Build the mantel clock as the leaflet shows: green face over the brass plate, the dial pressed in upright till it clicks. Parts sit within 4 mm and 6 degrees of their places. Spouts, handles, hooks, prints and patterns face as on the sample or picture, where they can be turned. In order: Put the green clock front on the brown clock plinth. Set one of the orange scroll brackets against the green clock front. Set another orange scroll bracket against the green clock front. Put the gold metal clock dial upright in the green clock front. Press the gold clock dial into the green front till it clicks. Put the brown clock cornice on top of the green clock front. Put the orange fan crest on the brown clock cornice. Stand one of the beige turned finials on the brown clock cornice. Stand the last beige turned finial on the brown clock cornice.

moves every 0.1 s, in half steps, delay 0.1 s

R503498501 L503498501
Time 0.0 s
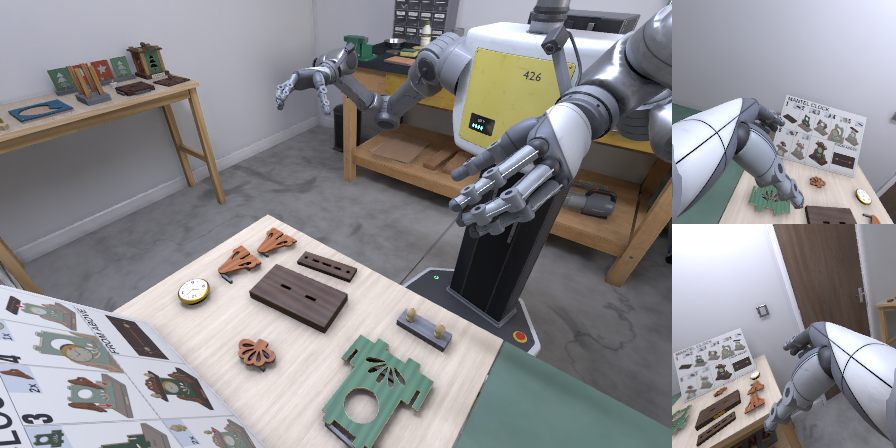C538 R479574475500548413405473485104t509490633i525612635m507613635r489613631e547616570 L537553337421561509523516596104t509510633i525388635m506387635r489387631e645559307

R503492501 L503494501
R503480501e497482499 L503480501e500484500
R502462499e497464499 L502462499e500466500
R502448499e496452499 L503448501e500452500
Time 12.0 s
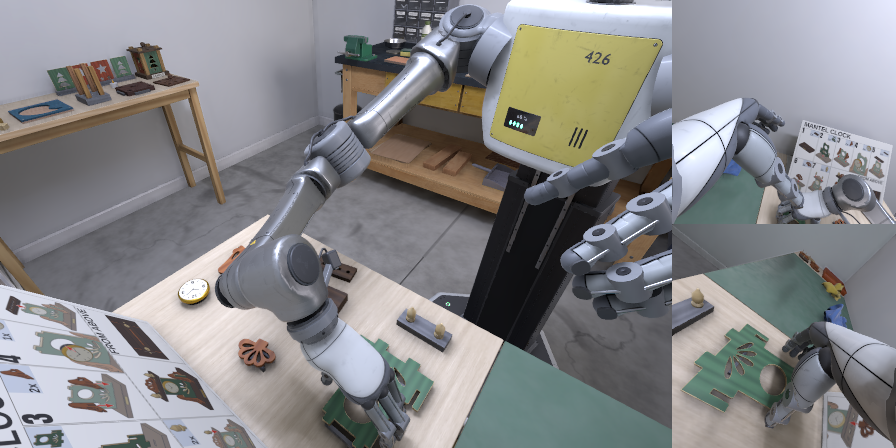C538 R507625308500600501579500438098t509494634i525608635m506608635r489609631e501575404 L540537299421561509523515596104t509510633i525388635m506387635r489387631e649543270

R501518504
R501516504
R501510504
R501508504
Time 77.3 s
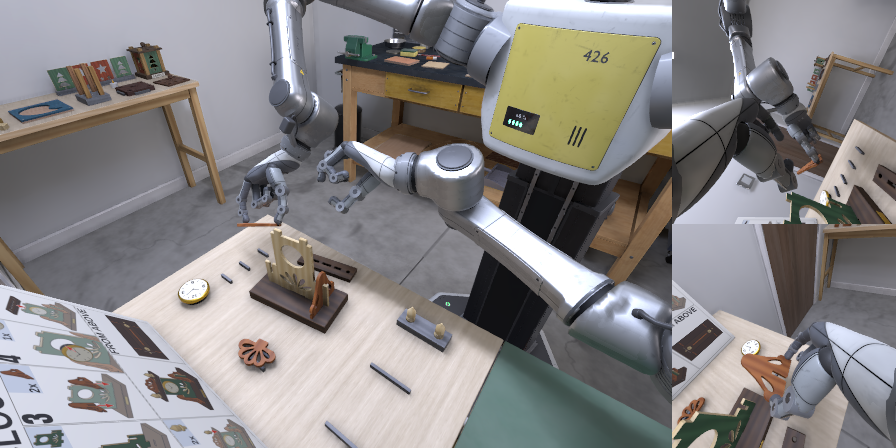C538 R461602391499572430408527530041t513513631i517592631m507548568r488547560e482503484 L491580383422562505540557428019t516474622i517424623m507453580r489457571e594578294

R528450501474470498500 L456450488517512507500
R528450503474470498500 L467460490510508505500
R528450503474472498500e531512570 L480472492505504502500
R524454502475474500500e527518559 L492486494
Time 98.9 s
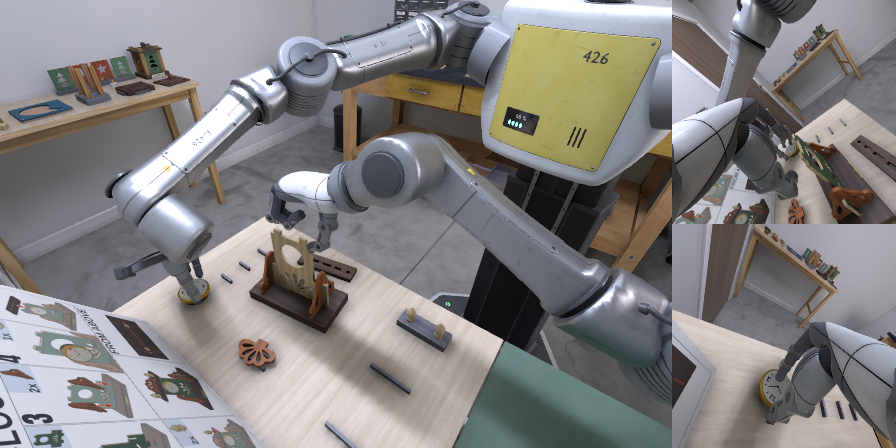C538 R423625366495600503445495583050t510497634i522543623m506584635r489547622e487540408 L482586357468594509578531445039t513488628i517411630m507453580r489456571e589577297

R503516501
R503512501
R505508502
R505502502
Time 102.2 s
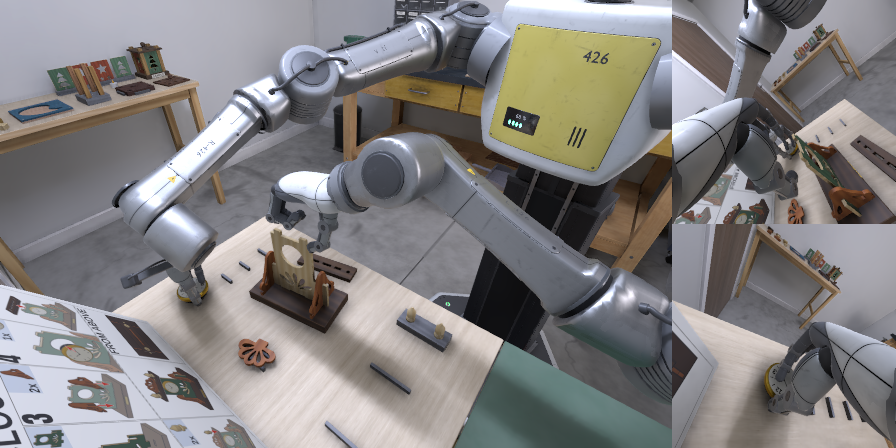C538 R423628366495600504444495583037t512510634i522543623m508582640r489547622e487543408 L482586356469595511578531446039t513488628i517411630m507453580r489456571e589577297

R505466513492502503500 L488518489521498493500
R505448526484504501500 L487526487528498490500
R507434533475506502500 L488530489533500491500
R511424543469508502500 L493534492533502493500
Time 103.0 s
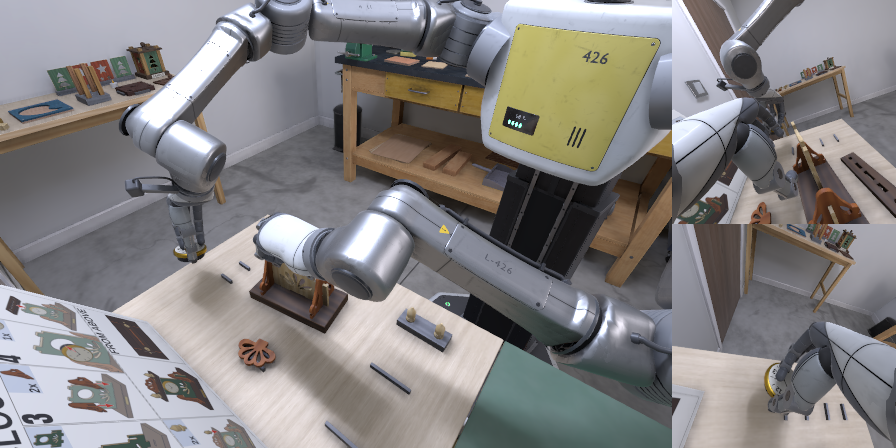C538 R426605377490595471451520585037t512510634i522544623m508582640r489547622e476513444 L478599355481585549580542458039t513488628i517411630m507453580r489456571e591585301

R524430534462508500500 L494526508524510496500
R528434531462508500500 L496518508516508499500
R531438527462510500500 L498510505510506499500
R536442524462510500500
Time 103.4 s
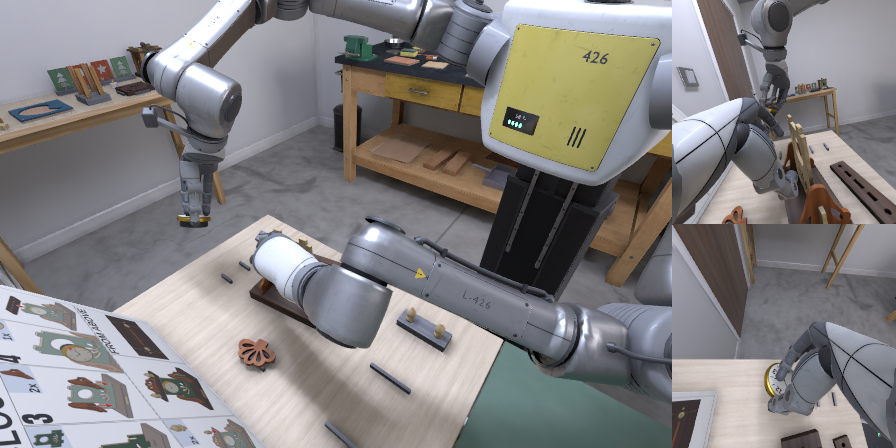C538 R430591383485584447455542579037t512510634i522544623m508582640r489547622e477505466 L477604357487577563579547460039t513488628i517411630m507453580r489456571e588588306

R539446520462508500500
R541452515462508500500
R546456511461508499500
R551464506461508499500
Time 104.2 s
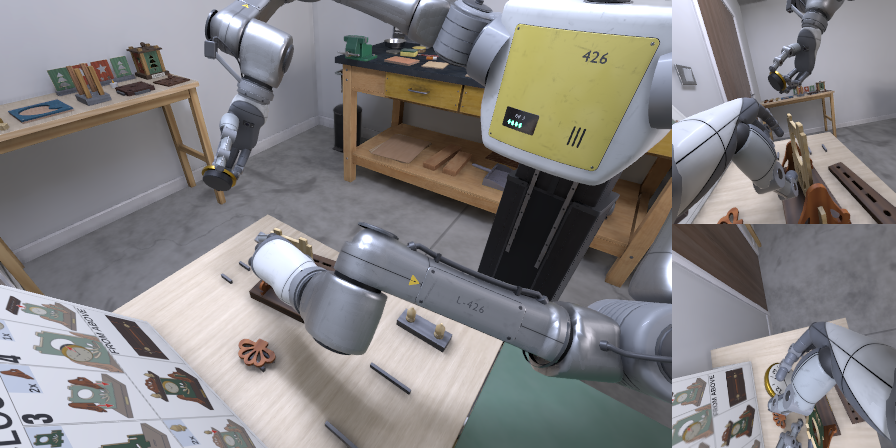C538 R448573386475545414465578551037t512510634i522544623m508582640r489547622e486504495 L476604357488576564579547459039t513488628i517411630m507453580r489456571e588588306

R574498483463510496500e503504509
R579512477465512495500
R583522471466512495500
R586538468468514492500
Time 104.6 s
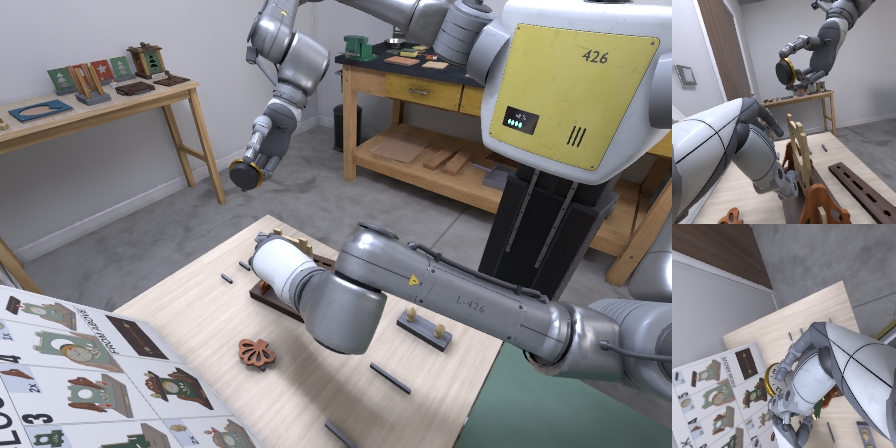C538 R463573381469522408470590531037t512510634i522544623m508582640r489547622e485506495 L477604357488576564579547459039t513488628i517411630m507453580r489456571e588588306

R584550467470516491500
R577566467473518490500 L503498501
R566578471480518490500e461592423
R548588479486518490500e469592428
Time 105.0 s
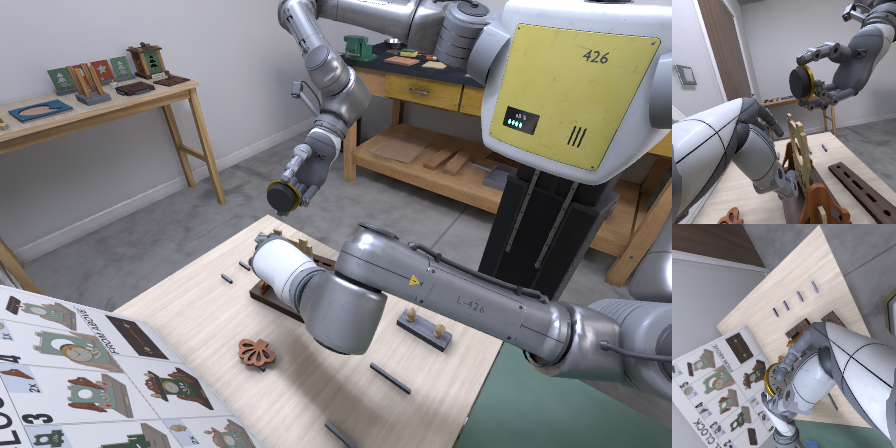C538 R479584375459505409479596515037t512510634i522544623m508582640r489547622e477521482 L476604357488576564579547459039t513488628i517411630m507453580r489456571e588588306

R529588486492518490500e478588438
R514574491497516491500e487570456
R502558493502512493500
R495532493
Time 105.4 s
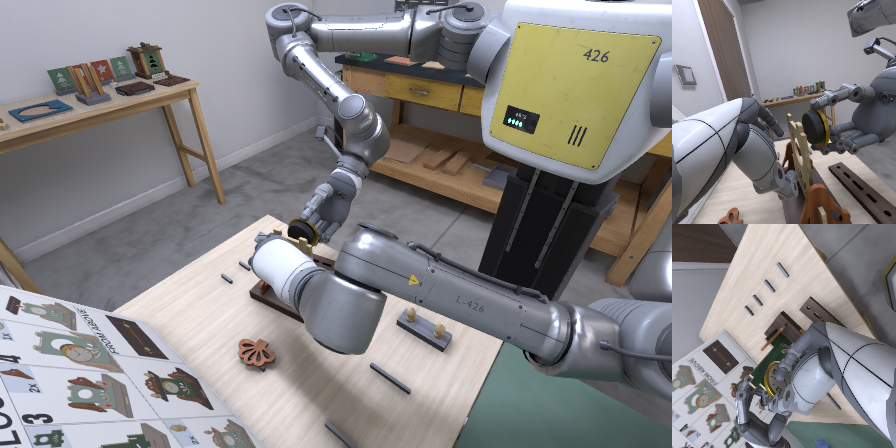C538 R483601372449504414487598512037t512510634i522544623m508582640r489547622e474536472 L476604357488576564579547459039t513488628i517411630m507453580r489456571e588588306

R495512493
R499502496
hold
hold
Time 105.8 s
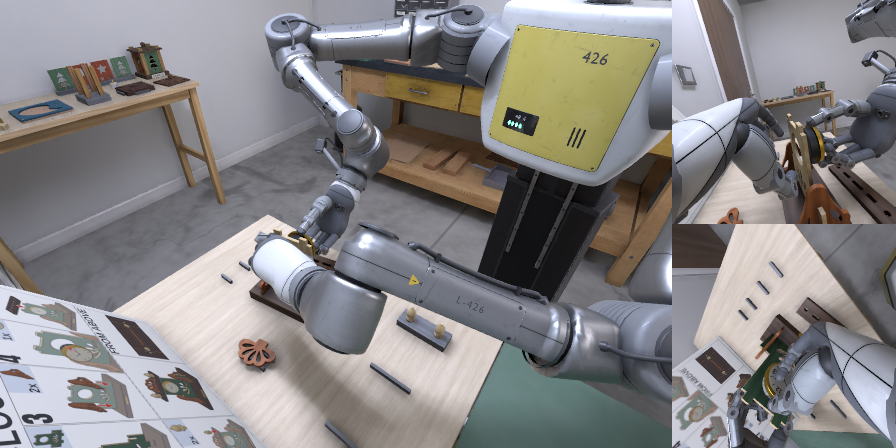C538 R482604371448505415488598513037t512510634i522544623m508582640r489547622e474537471 L476604357488576564579547459039t513488628i517411630m507453580r489456571e588588306

hold
hold
R501498497 L504498499
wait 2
R504498499
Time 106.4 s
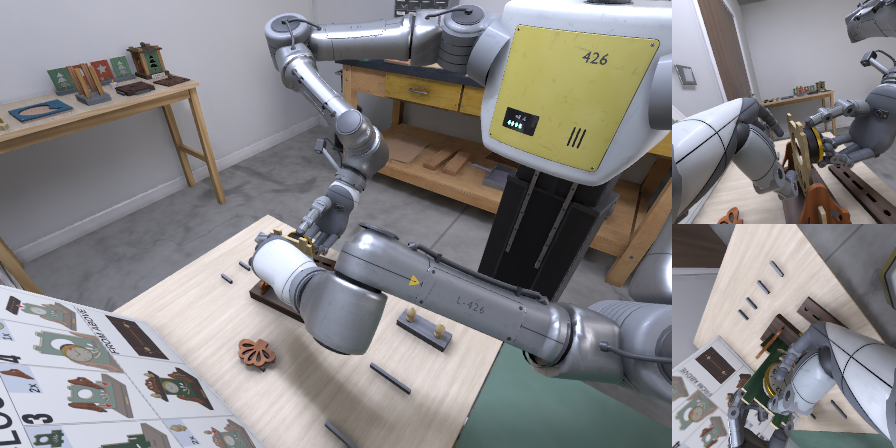C538 R482604370448505415488598513037t512510634i522544623m508582640r489547622e474537471 L477604357488576564579547460039t513488628i517411630m507453580r489456571e588588306

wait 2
R504500499502500499500 L504498501
R503500497503500497500 L506496504
R500500494503500497500 L508496510501498502500
R499500492504500499500 L510496511
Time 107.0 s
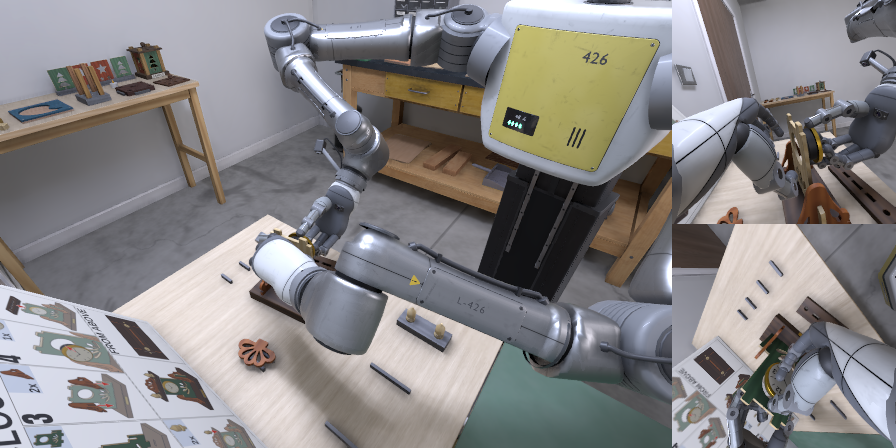C538 R481605370448507415489598515037t512510634i522544623m508582640r489547622e474537470 L477604358487576564579547460039t513488628i517411630m507453580r489456571e589589306

R499500490 L510498509
R499498490 L506498506
R497496492
hold
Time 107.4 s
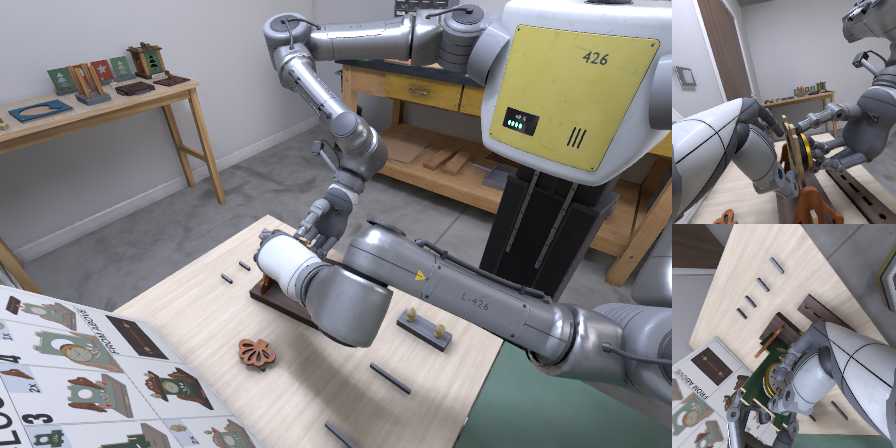C538 R481605368448508415489598516037t512510634i522544623m508582640r489547622e474537469 L478604360486576564579547460039t513488628i517411630m507453580r489456571e590590306

R501498497
L504496501
hold
hold
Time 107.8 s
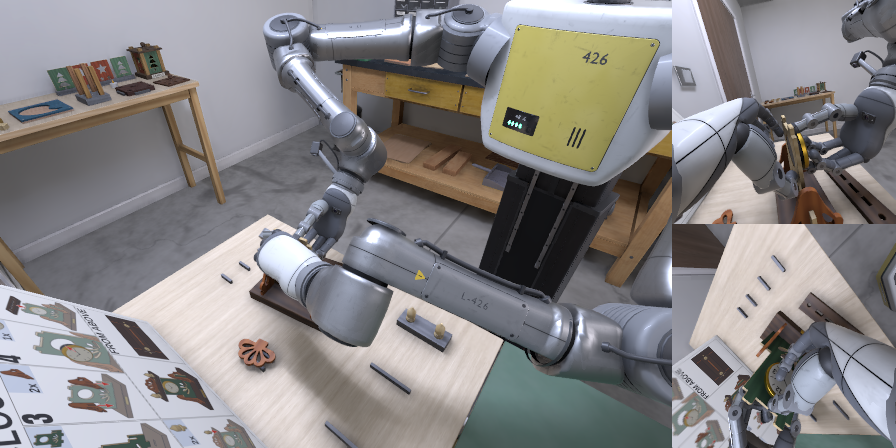C538 R480605368448508415489598516037t512510634i522544623m508582640r489547622e474537468 L478604360486576564579547460039t513488628i517411630m507453580r489456571e590590306

Rt499493499m500507500
Rt498488499m500509501
Rm500509501
Rt498488499m500505499
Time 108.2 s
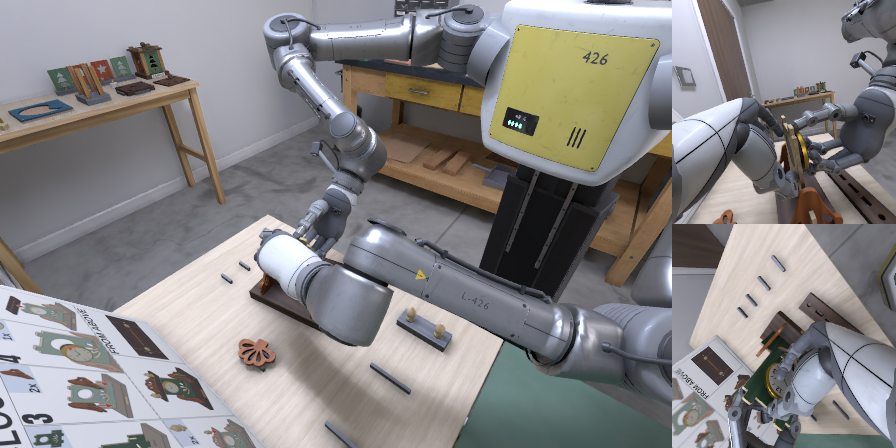C538 R480605368448508415489598516051t510500634i522544623m508590641r489547622e474537468 L478604360486576564579547460039t513488628i517411630m507453580r489456571e590590306

Rt498489499m499504499
Rt498490498m499504498
Rt498489497m499504498
Rt498487495m499504498
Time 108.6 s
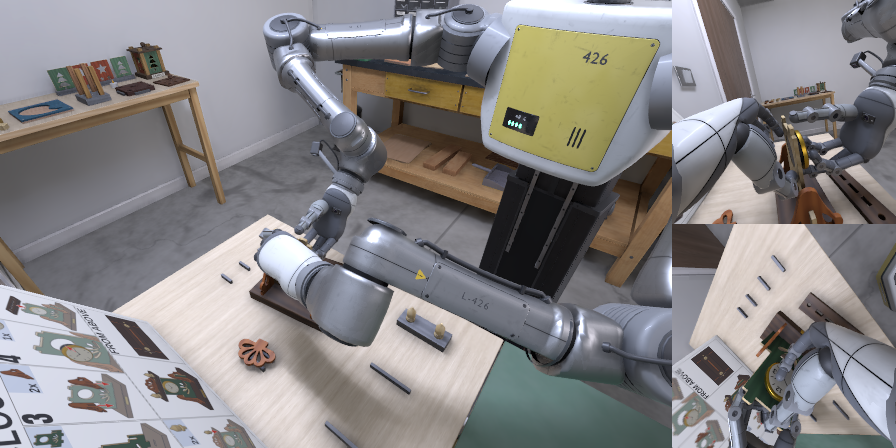C538 R480605368448508415489598516066t508487632i522544623m507595639r489547622e474537468 L478604360486576564579547460039t513488628i517411630m507453580r489456571e590590306

Rt498488495m500504498
Rt499489495m500503498
Rt499490495
Rt499492495m500499499
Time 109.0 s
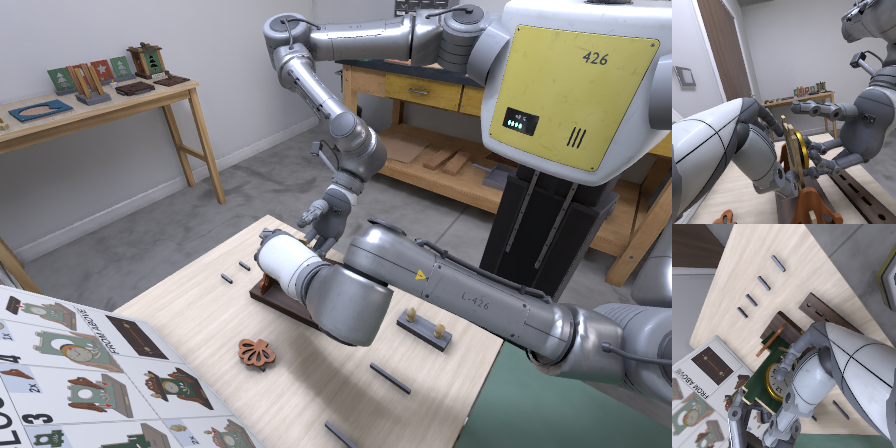C538 R480605368448508415489598516078t507476628i522544623m507599637r489547622e474537468 L478604360486576564579547460039t513488628i517411630m507453580r489456571e590590306

Rt499493496m500498499
Rt499493496
R501498497502500499500t500498499
R500498494504500499500
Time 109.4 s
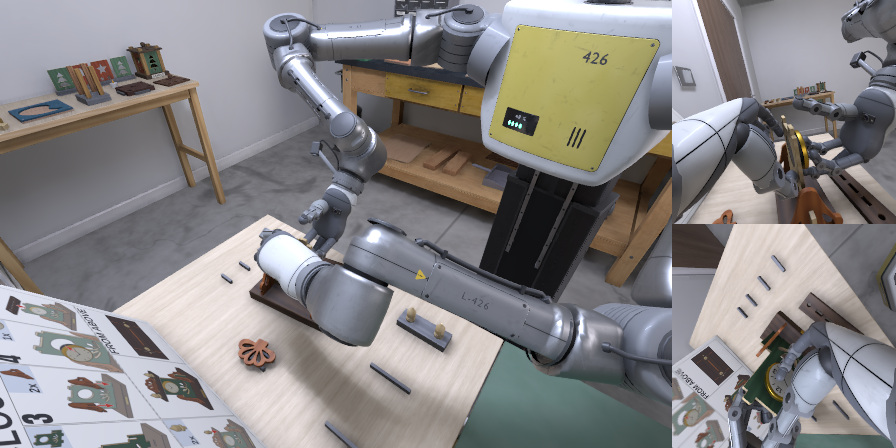C538 R480605367448509415490598516083t506471625i522543623m507597636r489547622e474537468 L478604360486576564579547460039t513488628i517411630m507453580r489456571e590590306

R499496492504502499500
R500498494504502499500
R501498496
hold
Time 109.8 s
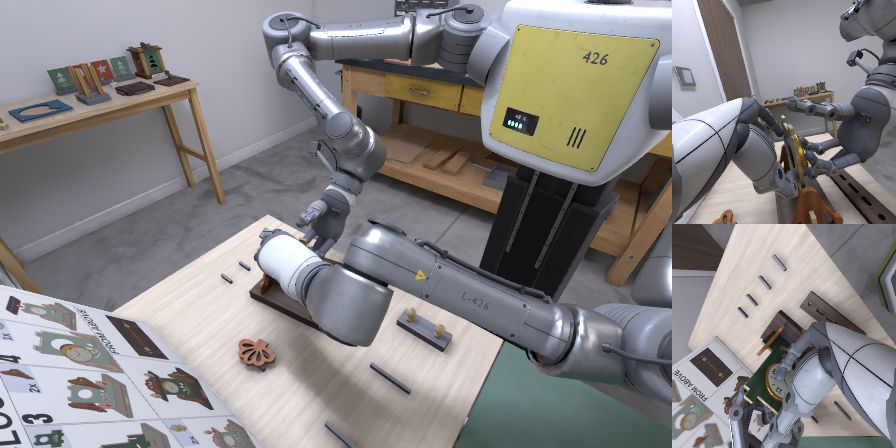C538 R479605366448511416491598519083t506471625i522543623m507597636r489547622e473536467 L478604360486576564579547460039t513488628i517411630m507453580r489456571e590590306

L503498501
Ri500499500
hold
hold
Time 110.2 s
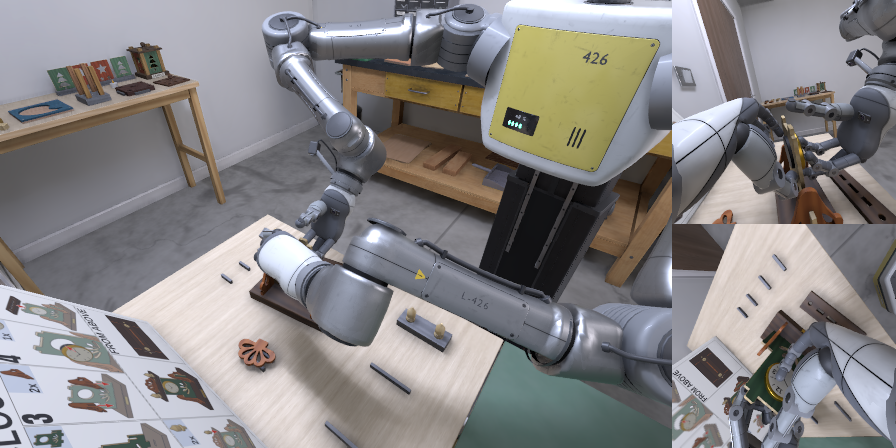C538 R479605366448511416491598519083t506471625i522543623m507597636r489547622e473536466 L478604360487576564579547460039t513488628i517411630m507453580r489456571e590590306

R506498504
R510498511i500500501
R514498521e501494508
R517498524
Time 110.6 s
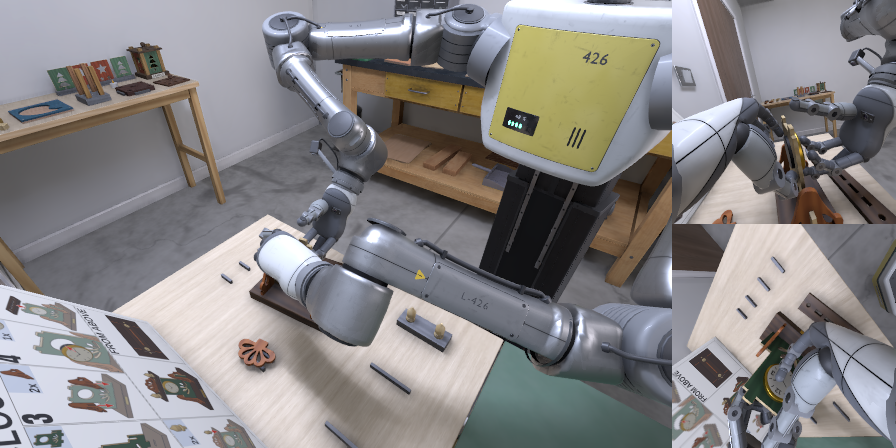C538 R481605368448511416491598519083t506471625i522543624m507597636r489547622e474536468 L478604360487576564579547460039t513488628i517411630m507453580r489456571e590590306

R515498520i500500499
R511498513
R506498506
hold
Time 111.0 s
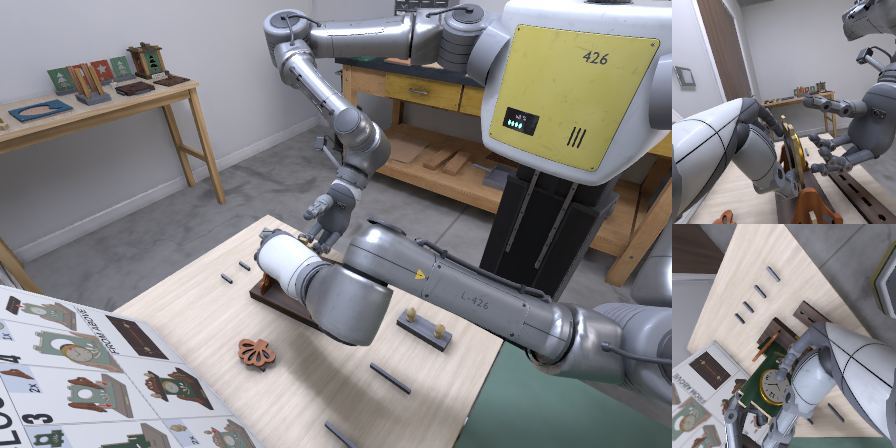C538 R483605372448511416491598519083t506471625i522543623m507597636r489547622e474535470 L478604360486576564579547460039t513488628i517411630m507453580r489456571e590590306

hold
Rt503521509i500513502m498475490r500492486
R502498499t503524509i496528501m499450454r501493457
Rt503525508m501456446r500499453
R503498501t502516502 L504498499
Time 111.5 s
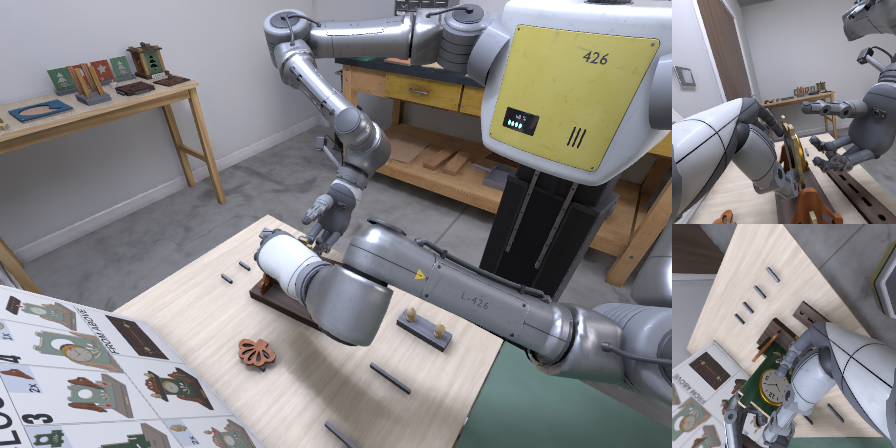C538 R482605371448511416491598519052t509490633i520561624m505555607r489537591e474535470 L478604360486576564579547460039t513488628i517411630m507453580r489456571e590590306

Rt502512501
Rt502510499m500500497
Rt502510496
hold
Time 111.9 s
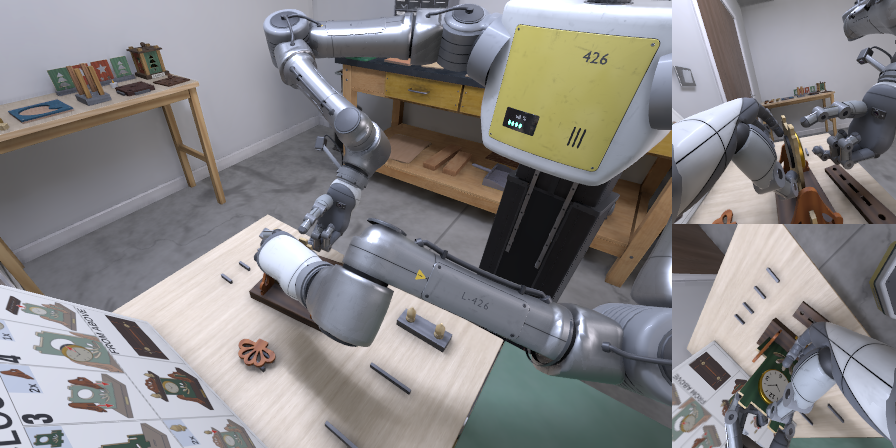C538 R482605372448511416491598519036t511506634i518571624m507547580r489543572e474535470 L478604360486576564579547460039t513488628i517411630m507453580r489456571e590590306

R504498499t502507493
Rt502507492
R503498497t502509493
R503498497498498501500t502510496
R504498494496498501500t502510499
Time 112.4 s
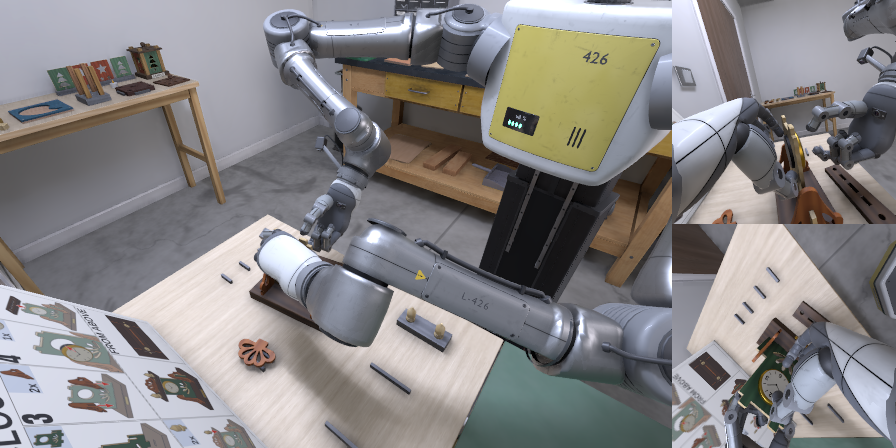C538 R483605371448511416491598519023t514519623i518571624m507547580r489543572e474536470 L478604360486576564579547460039t513488628i517411630m507453580r489456571e590590306

R504498494494498502500t501509500
R506498492t501504500
R504498492497498503500t501504500
R504498492495498504500t500503499i500497499m500500499r501500499
